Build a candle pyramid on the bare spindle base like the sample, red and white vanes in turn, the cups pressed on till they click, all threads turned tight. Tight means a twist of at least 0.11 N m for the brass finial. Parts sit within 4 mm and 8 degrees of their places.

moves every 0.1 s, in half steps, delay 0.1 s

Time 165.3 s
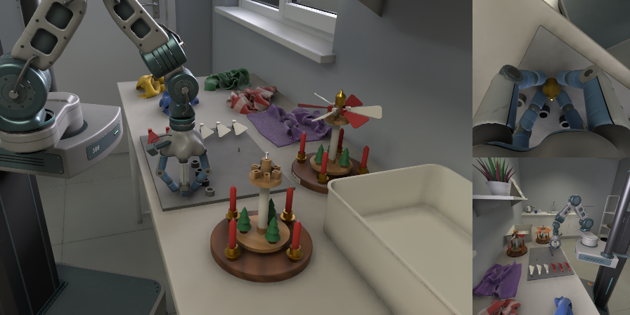C527 R470633471500600500490500599026t500478657i523500657m500523658r477500658e430509459

Rt500505500i495500500m500495500r505500500
Rt500501500i499500500m500499500r501500500
Rt500504497i493500496m500492496r508500496
Rt500508495i486500492m500485492r514500492
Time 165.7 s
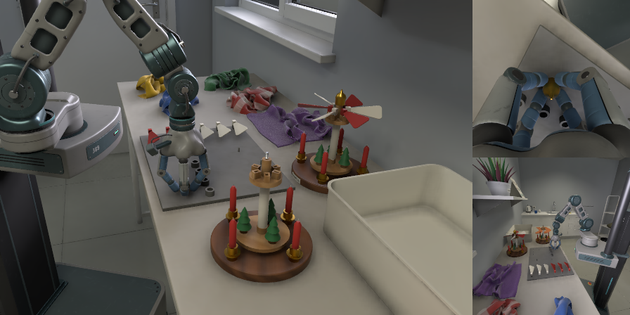C527 R470633471500600500490500599022t500480658i521500658m500521658r479500658e430509459

Rt500512494i482500490m500481490r519500490
Rt500511495r517500491
R503484497i483500492
R509460489500498500500r517500491e472488487
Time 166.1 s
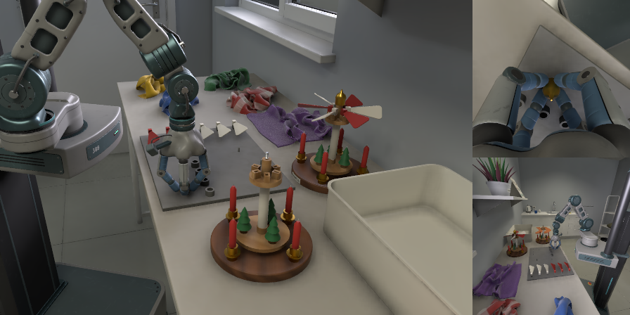C527 R470633471500600500490500599020t500481656i519500657m500520657r480500657e430509459

R524436473500494500500
R539418454500490500500
R554412439500488500500
R560412433500488500500
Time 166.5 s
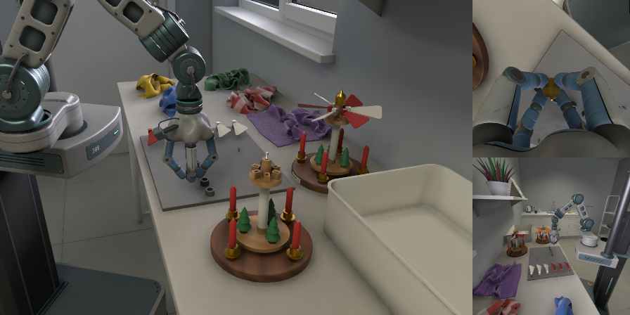C527 R478616462500600500484500599020t500481656i519500657m500520657r481500657e423504453

R563412429500488500500
R563414429500486500500
R563414429500486500500
R563414429498486501500
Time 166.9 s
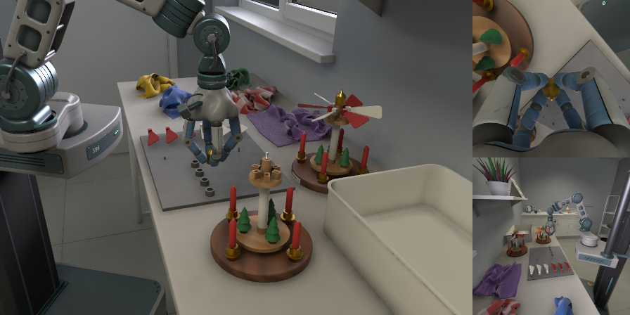C527 R492596446500600501474499596020t500481656i519500657m500520657r481500657e425504448

R563416429498488501500
R565418428500488500500
R565420428499486498500
R565428428498486499500
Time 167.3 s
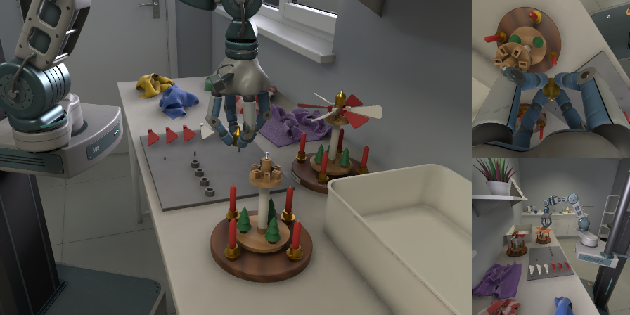C527 R504580432500600501466499594020t500481656i519500657m500520657r481500657e432505444

R556452441498488501500
R544486457500492500500
R526506474499496498500
R509506489499498498500
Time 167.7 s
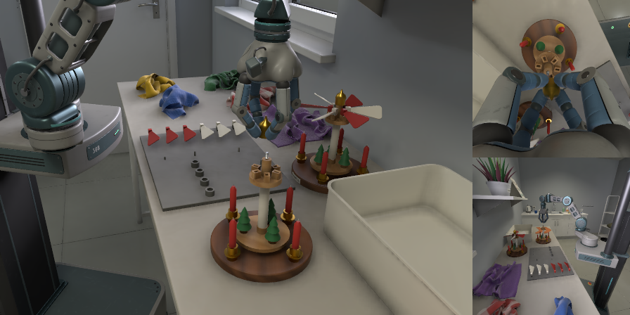C527 R515573420500600500458500591020t500481656i519500657m500520657r481500657e446511440

R502500499
hold
hold
R501510502499484502500
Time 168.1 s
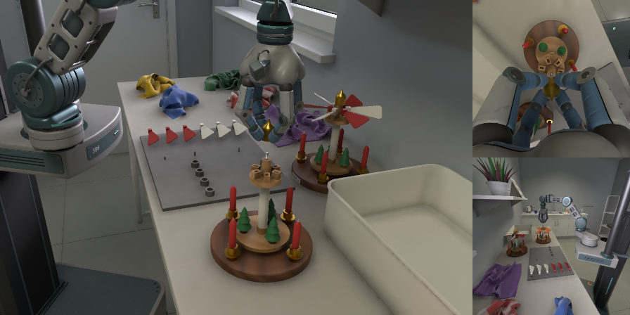C527 R515573420500600500458500591020t500481656i519500657m500520657r481500657e446511440

R500520500499468504500
R502524499501464502500
R500524500500464500500
R498518501500464500500
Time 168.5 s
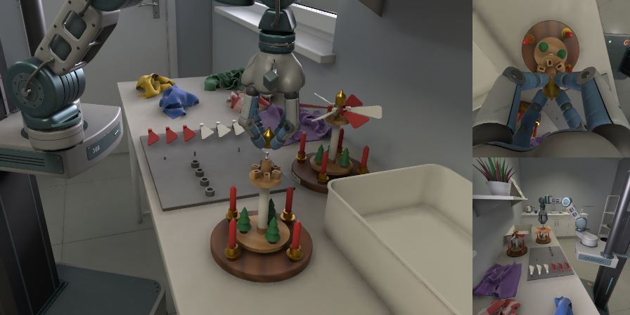C527 R516577420499600500439499579020t500481656i519500657m500520657r481500657e447512440

R501514502500466500500
R501512502500478500500
R498512501
R500512500
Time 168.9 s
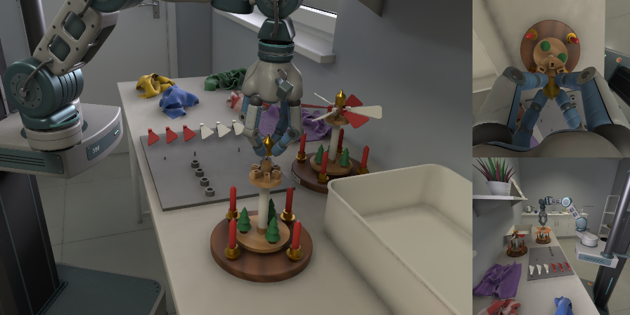C527 R515581420498600500424499565020t500481656i519500657m500520657r481500657e447513440

R500510500
R500506500
hold
hold
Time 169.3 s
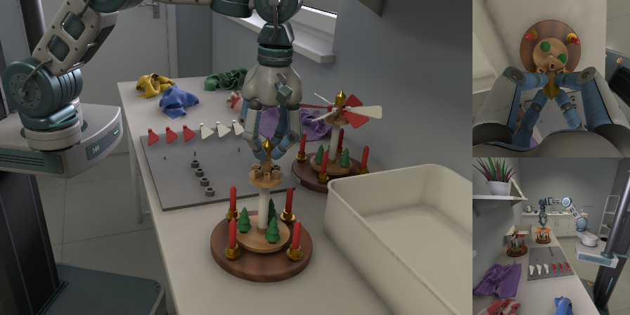C527 R516582420499600500424499566020t500481656i519500657m500520657r481500657e447513440

R500504500500544500500e499506496
R500504500500590500500
R500504500500608500500
R500504500500608500500
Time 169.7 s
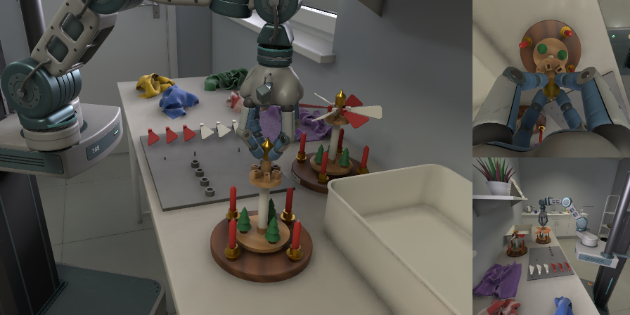C527 R515582420499600500467499594020t500481656i519500657m500520657r481500657e447513439

R500504500500608500500
R500504500500610500500
R500504500500610500500
R500504500502608501500
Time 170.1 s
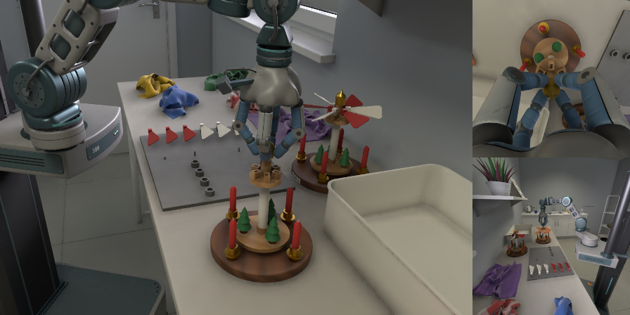C527 R515582420500600501545499589020t500481656i519500657m500520657r481500657e447511440

R500504500502608501500e499498498
R500504500500608500500
R500504500500608500500
R500504500500610500500
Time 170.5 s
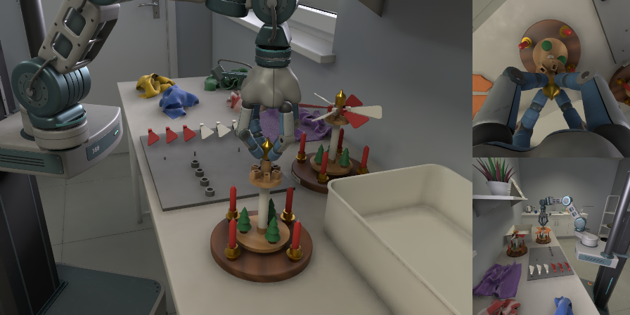C527 R515582420501600501595499530020t500481656i519500657m500520657r481500657e446510441

R500504500501610502500
R500504500500610500500t500509496i483500491
R500504500500608500500
R500502500500608500500e501498502
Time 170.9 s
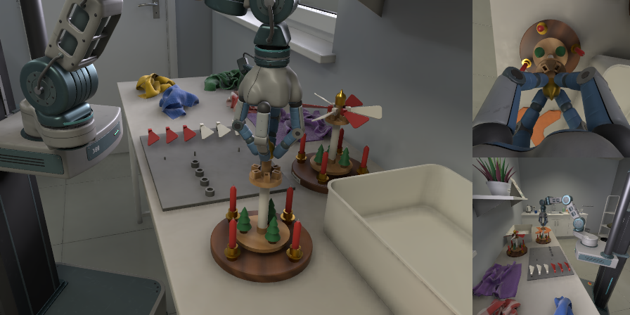C527 R515582420502600500588499452020t500481656i519500657m500520657r481500657e447508443

R500504500502610499500
R500504500502610499500
R500504500500608500500
R500504500500608500500
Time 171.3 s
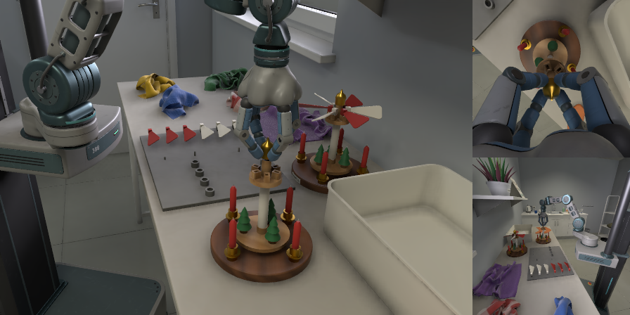C527 R515582420502600500536499407020t500481656i519500657m500520657r481500657e447507443

R500502500500610500500
R500504500500610500500
R500504500500608500500
R500502500500608500500
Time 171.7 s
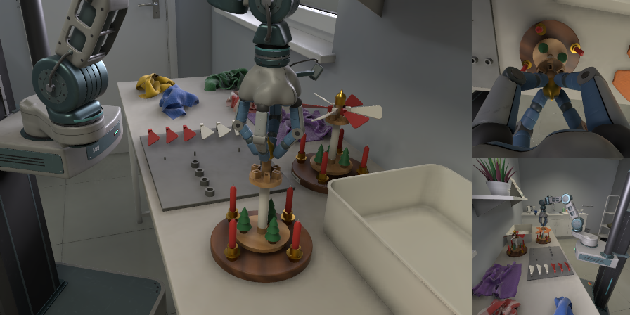C527 R515582420501600498457499410020t500481656i519500657m500520657r481500657e448506446

R500504500500608500500
R500504500500608500500e507502502
R500502500500608500500
R500502500500602500500
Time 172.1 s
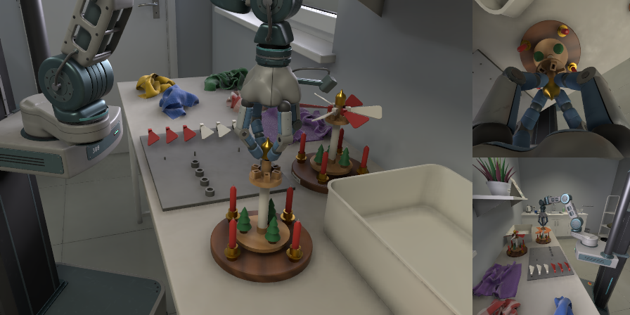C527 R515582420500600498403499477020t500481656i519500657m500520657r481500657e450506448

R500504500500564500500
R500504500500524500500
hold
hold
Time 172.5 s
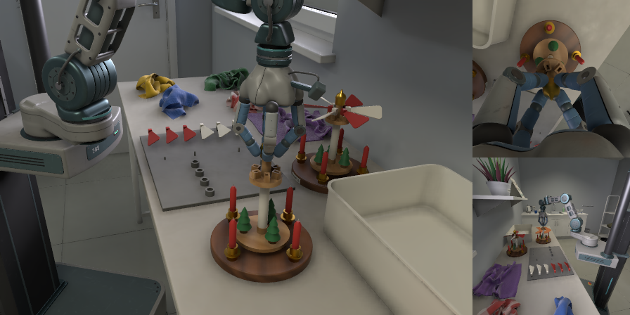C527 R515582420499600499400500506020t500481656i519500657m500520657r481500657e450505449

R500504500500494500500t500507497i487500493m500486493r512500494
R500504500500488500500t500502499i496500498m500495498r504500498
R500504500501476502500t500499500i501500500m500501500r499500500
R500504500501458502500t500497500i503500500m500503500r497500500
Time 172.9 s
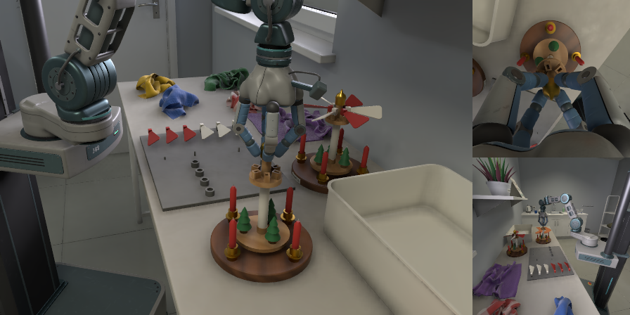C527 R515582420500600498400500500021t500480657i520500657m500520657r480500657e450505449

R500504500500428500500m500503500
R500502500500406500500t500498500
R500498500500396500500i501500500
R500500500500394500500t500499500i501500500m500501500r499500500
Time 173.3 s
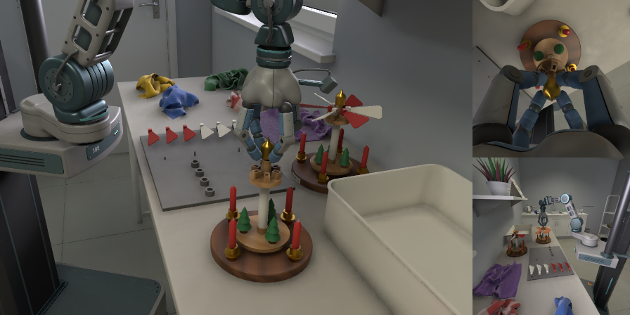C527 R516583420500600498416499446027t500477657i523500657m500523657r477500657e450506448

R498500501500394500500t500499500i502500500m500501500r498500500
R498500501500394500500m500501500
R500500500502394499500t500499501m500501500e491506484
R499500498500396500500i501500501
